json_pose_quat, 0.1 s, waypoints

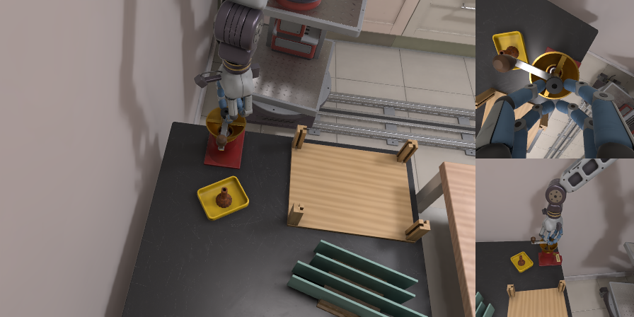R 818 -48 185, 0 0 -100, -81 -59 0, 27, tips 18 -21 147, 18 22 147, -18 9 143, -18 -8 143. Base. Camera 1398 95 929, -52 -11 -85, -29 96 6
{"arm": {"position": [0.818, -0.048, 0.185], "rotation": [0.000, 0.892, -0.451, -0.001], "gripper": 0.027, "thumb": [0.018, -0.021, 0.147], "index": [0.018, 0.022, 0.147], "middle": [-0.018, 0.009, 0.143], "ring": [-0.018, -0.008, 0.143]}, "base": [0.000, 0.000, 0.000]}

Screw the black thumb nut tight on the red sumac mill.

{"arm": {"position": [0.811, -0.062, 0.185], "rotation": [-0.003, 1.000, 0.006, 0.002], "gripper": 0.035, "thumb": [0.018, -0.026, 0.147], "index": [0.018, 0.025, 0.147], "middle": [-0.018, 0.024, 0.147], "ring": [-0.018, -0.024, 0.146]}}
